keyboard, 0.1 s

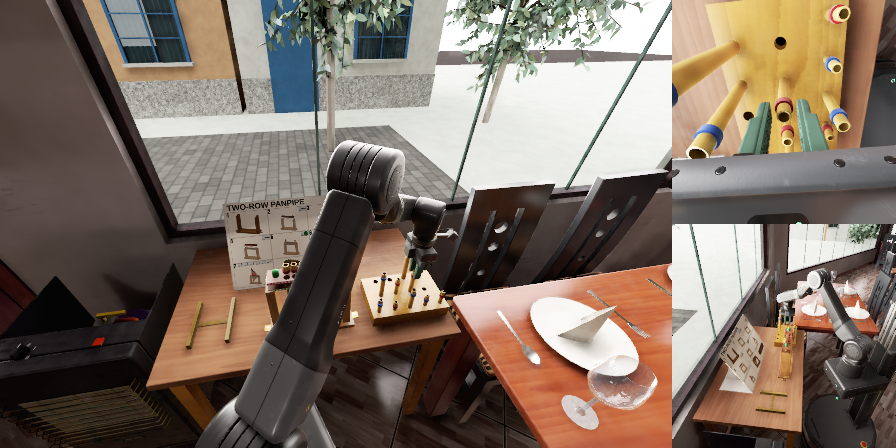R 253 625 603, 0 100 0, 17 0 -99, 24. Base. Camera 766, 0 59 81, 100 0 0

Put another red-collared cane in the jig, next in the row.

> x16
